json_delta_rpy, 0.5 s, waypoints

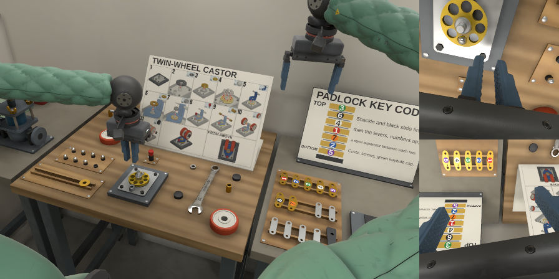R 748 -459 321, 0 0 -100, 0 100 0, 110. L 714 2 69, 0 0 -100, 23 97 0, 16. Base. Camera -45 -251 665, 83 3 -56, 8 -100 6

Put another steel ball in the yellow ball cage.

{"right": {"position": {"x": 0.8, "y": 1.6, "z": 0.2}, "rotation": {"roll": -0.1, "pitch": 0.0, "yaw": 0.0}}, "left": {"position": {"x": 53.2, "y": 103.9, "z": -18.8}, "rotation": {"roll": -0.1, "pitch": 0.1, "yaw": 0.1}, "grip": 0.18}}
